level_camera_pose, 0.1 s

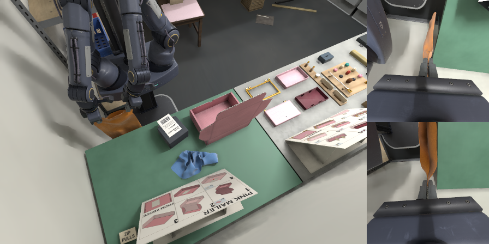R -426 778 408, -14 99 -1, 44 6 -90, 2. L -293 772 466, -45 88 -16, 43 5 -90, 2. Base. Camera 1754, -3 89 45, 100 3 0
R393694352486599499544506410002 L427693366455588484543505410002 B500500500

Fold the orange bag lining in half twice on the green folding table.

R397704344490599490544495410000 L431702358460588476543495410000
